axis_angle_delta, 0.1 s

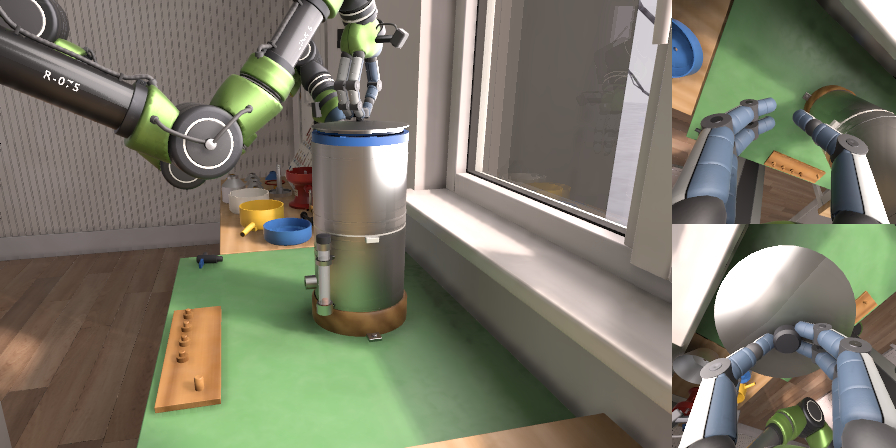R 662 1 389, -2 -2 -100, -69 -72 3, 20, tips 0 -18 144, 12 20 146, -12 19 146. L 655 212 262, 8 -3 -100, 48 -88 6, 18, tips 0 18 145, 12 -17 146, -12 -17 146. Base. Camera 450 -850 452, 18 94 -29, 98 -19 -1

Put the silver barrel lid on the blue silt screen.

right position: -0.1 0.0 -0.4; rotation: -0.16 0.99 0.00 0.5; gripper: 0.5; thumb: 0.0 1.8 -0.7; index: 0.0 -1.7 -0.6; middle: 0.0 -1.6 -0.5
left position: 0.0 0.0 0.0; rotation: 0.91 -0.42 0.00 0.1; gripper: 1.9; thumb: 0.0 0.0 0.0; index: 0.0 0.0 0.0; middle: 0.0 0.0 0.0
base: 0.0 0.0 0.0
